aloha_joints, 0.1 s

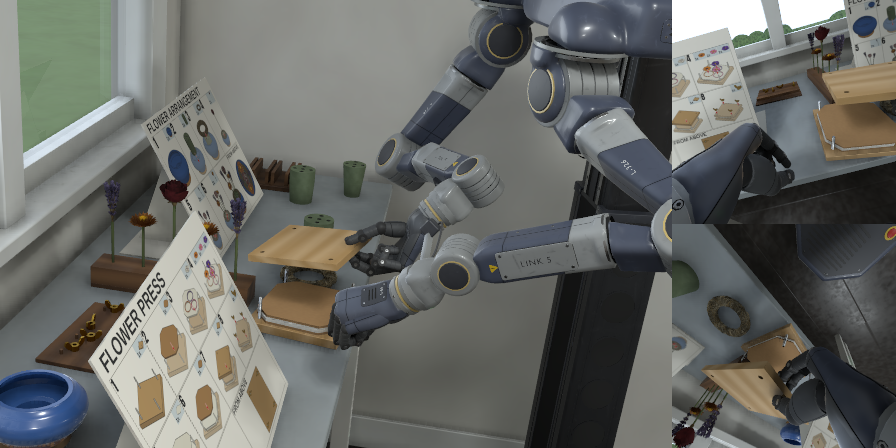R joints 4 28 -100 106 -21 -103 -86, 345 41 135, 100 1 -10, -10 6 -99, 6, tips 16 35 124, 25 56 126, 5 56 126, -10 43 56, -22 42 51. L joints 105 65 -132 113 54 -20 25, 359 235 72, 4 -40 -91, -100 6 -7, 0, tips 14 -38 125, 16 -55 126, 6 -43 74, -10 -40 66, -22 -39 60. Torso joints 648. Base. Camera 534 1426 730, -10 -92 -37, -99 8 9
[1.834, 1.141, -2.299, 1.967, 0.949, -0.354, 0.430, 0.00, 0.014, -0.038, 0.125, 0.016, -0.055, 0.126, 0.006, -0.043, 0.074, -0.010, -0.040, 0.066, -0.022, -0.039, 0.060, 0.064, 0.486, -1.749, 1.843, -0.361, -1.796, -1.501, 0.06, 0.016, 0.035, 0.124, 0.025, 0.056, 0.126, 0.005, 0.056, 0.126, -0.010, 0.043, 0.056, -0.022, 0.042, 0.051, 0.648, 0.000, 0.000, 0.000]

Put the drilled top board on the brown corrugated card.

[1.833, 1.140, -2.298, 1.967, 0.949, -0.354, 0.430, 0.00, 0.015, -0.038, 0.125, 0.015, -0.055, 0.126, 0.006, -0.043, 0.074, -0.010, -0.040, 0.066, -0.021, -0.039, 0.060, -0.181, 0.463, -1.612, 1.600, -0.464, -1.810, -1.373, 0.00, 0.015, 0.063, 0.111, 0.021, 0.041, 0.120, 0.005, 0.044, 0.119, -0.011, 0.044, 0.055, -0.021, 0.041, 0.052, 0.648, 0.000, 0.000, 0.000]
